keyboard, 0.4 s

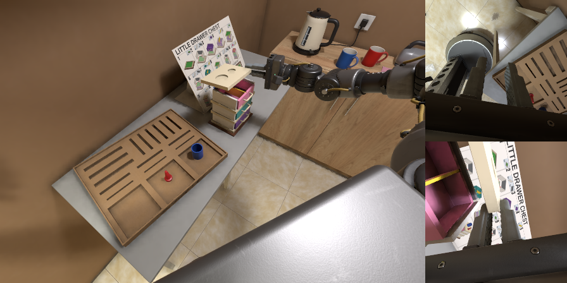R 135 404 653, -85 15 51, -10 -99 13, 13. L -495 293 80, 0 100 0, 9 0 100, 26. Base. Camera 640, 0 79 61, 100 0 0

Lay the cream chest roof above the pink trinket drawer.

R> d32 f24 w9 i5 q2 j5 x5
